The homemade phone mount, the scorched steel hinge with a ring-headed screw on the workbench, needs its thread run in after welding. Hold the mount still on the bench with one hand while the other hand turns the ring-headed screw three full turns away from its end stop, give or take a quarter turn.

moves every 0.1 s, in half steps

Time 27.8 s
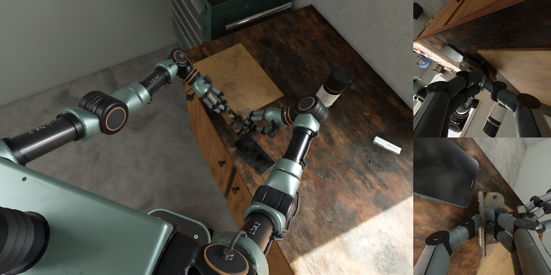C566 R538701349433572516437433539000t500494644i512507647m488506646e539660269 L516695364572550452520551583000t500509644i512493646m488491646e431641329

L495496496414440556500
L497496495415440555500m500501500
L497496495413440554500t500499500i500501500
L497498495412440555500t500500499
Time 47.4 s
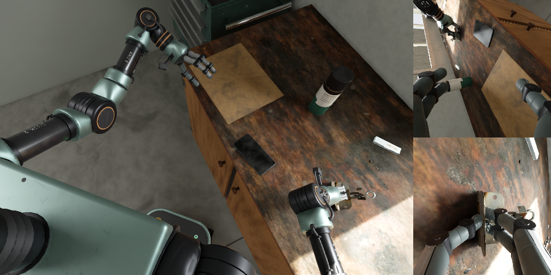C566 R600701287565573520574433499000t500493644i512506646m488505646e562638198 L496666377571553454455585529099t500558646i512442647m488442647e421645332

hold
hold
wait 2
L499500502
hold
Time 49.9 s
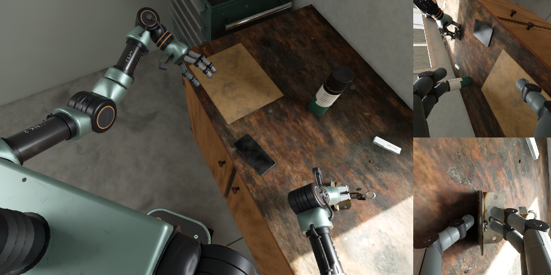C566 R600701286565573520574433499022t500480645i512519647m488519646e562638198 L496667377571553454455585529099t500558646i512442647m488442647e421645332

R482480493t500499500m500501500
R475470490t500497500i500502500m500503500
R466458491t500489500i500511500m500511500
R465452492t500481500i500519500m500519500
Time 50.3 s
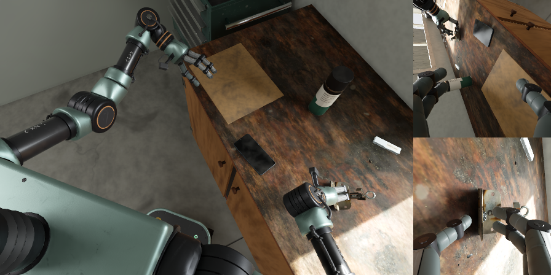C566 R595695285566573521574433499034t500473646i512525647m488525646e567629198 L496667377571553454455585529099t500558646i512442647m488442647e421645332

R469448503t500476500i500525500m500525500
R476448517t500473500i500527500m500527500
R484448526t500479500i500522500m500522500
R489448532
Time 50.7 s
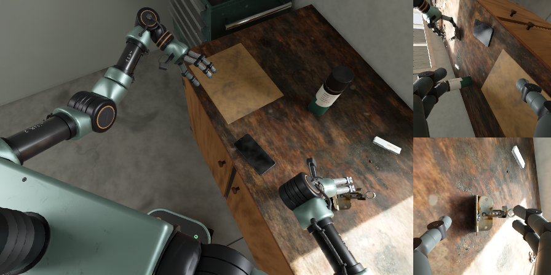C566 R591686289565573520574433499088t500447646i512552647m488552647e572624202 L496667377571553454455585529099t500558646i512442647m488442647e421645332

R493452531i500506499
R495458529
R495470522
R497480513
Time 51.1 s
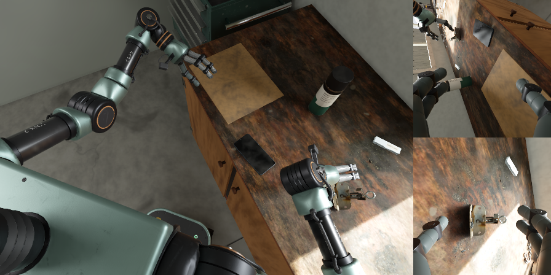C566 R590677295565573520575434499099t500442646i512558647m488558647e567636205 L496667377571553454455585529099t500558646i512442647m488442647e421645332

R499490504
hold
hold
R497496497
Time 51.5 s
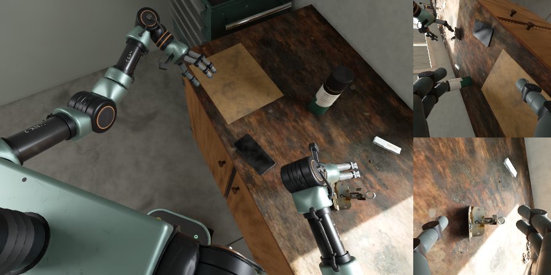C566 R590677296565573520574433499099t500441646i512558646m488558647e566638206 L496667377571553454455585529099t500558646i512442647m488442647e421645332

hold
hold
hold
hold
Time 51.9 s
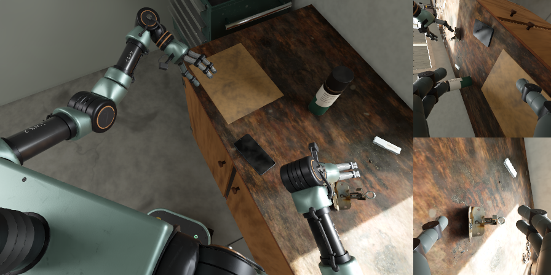C566 R590677296565573520574433499099t500441646i512558646m488558647e566638206 L496667377571553454455585529099t500558646i512442647m488442647e421645332

hold
hold
hold
hold
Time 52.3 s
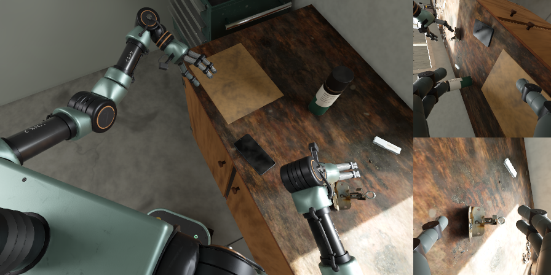C566 R590677296565573520574433499099t500441646i512558646m488558647e566638206 L496667377571553454455585529099t500558646i512442647m488442647e421645332

done
